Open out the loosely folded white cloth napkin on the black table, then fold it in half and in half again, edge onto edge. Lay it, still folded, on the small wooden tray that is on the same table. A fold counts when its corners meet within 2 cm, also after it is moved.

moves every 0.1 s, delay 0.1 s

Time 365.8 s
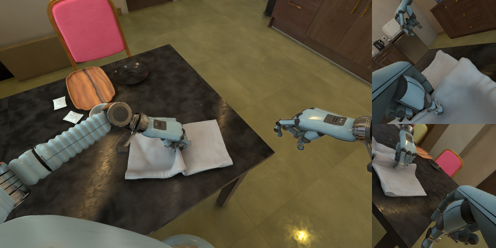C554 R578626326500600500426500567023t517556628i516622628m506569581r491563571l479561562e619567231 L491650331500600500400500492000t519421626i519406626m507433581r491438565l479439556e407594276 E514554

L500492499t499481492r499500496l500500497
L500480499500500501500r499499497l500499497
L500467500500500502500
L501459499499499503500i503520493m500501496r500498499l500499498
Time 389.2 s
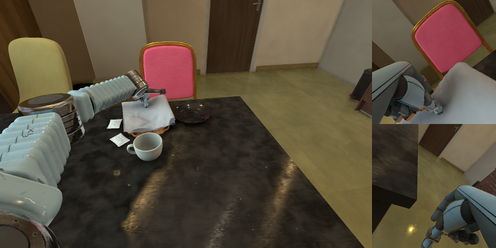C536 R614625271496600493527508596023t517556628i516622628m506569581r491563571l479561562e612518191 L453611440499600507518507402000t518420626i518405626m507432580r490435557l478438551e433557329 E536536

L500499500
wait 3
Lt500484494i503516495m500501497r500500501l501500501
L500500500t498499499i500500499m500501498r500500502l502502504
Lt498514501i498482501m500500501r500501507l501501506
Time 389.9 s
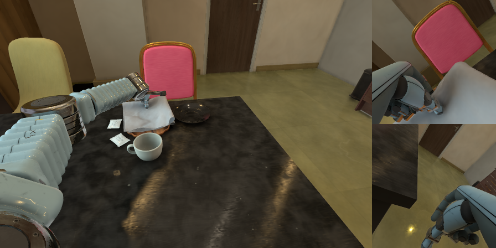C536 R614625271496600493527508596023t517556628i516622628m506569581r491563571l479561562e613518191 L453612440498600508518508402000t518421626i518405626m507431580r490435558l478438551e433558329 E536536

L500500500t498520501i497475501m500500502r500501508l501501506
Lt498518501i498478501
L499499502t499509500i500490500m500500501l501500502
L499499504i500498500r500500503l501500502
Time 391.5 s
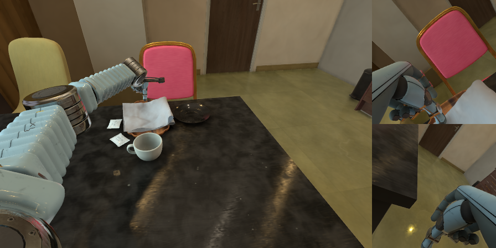C536 R614625271496600493527508596023t517556628i516622628m506569581r491563571l479561562e612518191 L452599443498600508518508402019t517441627i516380628m506431581r491437572l479440563e435553330 E536536

L479484465493503499500e459473480
L475492461492503499500
L474495460492503498500t499502500i500499500
L474496460491504498500
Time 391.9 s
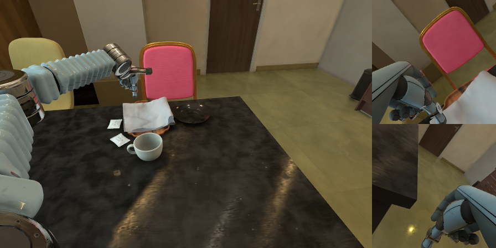C536 R614625271496600493527508596023t517556628i516622628m506569581r491563571l479561562e613518191 L444591429499600500515500401020t517442627i516379628m506431581r491437572l479440563e418542322 E536536

L475496461491504499500i500499500
L477496463492503499500
L479496466492502499500
L483497474494502499500
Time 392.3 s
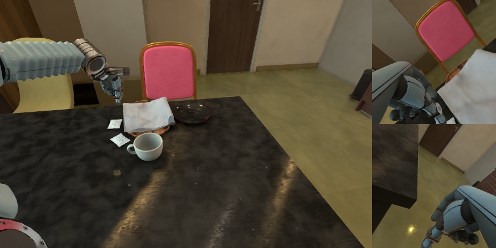C536 R614625271495600493527508596023t517556628i516622628m506569581r491563571l479561562e613518191 L434590412501599489509489401021t517443628i516379628m506431581r491437572l479440563e407526310 E536536

L488498483496502500500
L493499492497501500500
L498500497
hold
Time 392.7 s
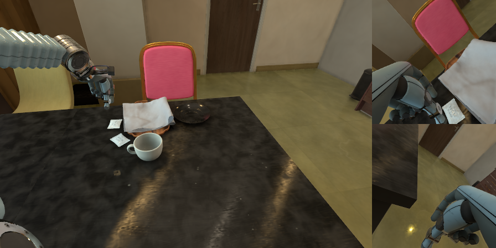C536 R614625271496600493527508596023t517556628i516622628m506569581r491563571l479561562e613518191 L428589403501598483507483402021t517443628i516378628m506431581r491437572l479440563e406516305 E536536

hold
hold
hold
hold
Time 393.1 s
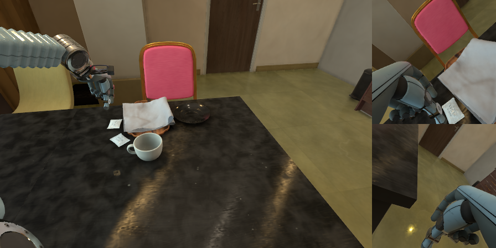C536 R614625271496600493527508596023t517556628i516622628m506569581r491563571l479561562e613518191 L428589403501598482507482402021t517443628i516378628m506431581r491437572l479440563e406516305 E536536

hold
hold
hold
hold
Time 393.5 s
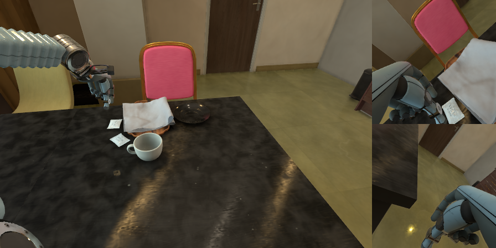C536 R614625271496600493527508596023t517556628i516622628m506569581r491563571l479561562e613518191 L428589403501598482507482402021t517443628i516378628m506431581r491437572l479440563e406516305 E536536

done
